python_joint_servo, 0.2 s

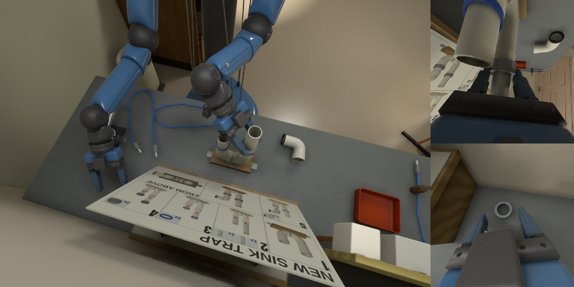R joints 23 22 73 25 -51 -34, 701 -399 72, 77 4 -64, 5 -100 0, 70. L joints -35 29 83 -49 -96 66, 628 37 187, 55 53 -65, -69 72 0, 50. Torso joints 732. Base. Camera 850 -79 767, -37 3 -93, 6 100 0
right.servo_j([0.402, 0.384, 1.278, 0.445, -0.892, -0.598])
right.gripper.move(0.070)
left.servo_j([-0.608, 0.509, 1.445, -0.850, -1.669, 1.154])
left.gripper.move(0.050)
torso.move(0.732)
base.move(0.000, 0.000, 0.000)

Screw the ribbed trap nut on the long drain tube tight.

right.servo_j([0.402, 0.385, 1.275, 0.444, -0.890, -0.598])
left.servo_j([-0.559, 0.361, 1.678, -0.684, -1.477, 0.835])
left.gripper.move(0.042)
